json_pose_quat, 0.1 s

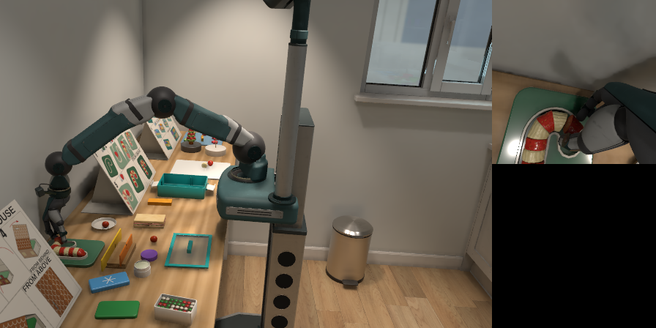R 610 279 902, -47 32 -82, 73 -38 -57, 4, tips 17 40 125, 16 76 108, 6 44 74. Base. Camera 31 1397 1621, 2 -93 -36, -100 -5 6
{"arm": {"position": [0.610, 0.279, 0.902], "rotation": [0.271, -0.822, -0.485, 0.126], "gripper": 0.004, "thumb": [0.017, 0.040, 0.125], "index": [0.016, 0.076, 0.108], "middle": [0.006, 0.044, 0.074]}, "base": [0.000, 0.000, 0.000]}

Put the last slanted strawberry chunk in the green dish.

{"arm": {"position": [0.610, 0.280, 0.897], "rotation": [0.269, -0.823, -0.485, 0.126], "gripper": 0.000, "thumb": [0.017, 0.044, 0.124], "index": [0.016, 0.074, 0.107]}}
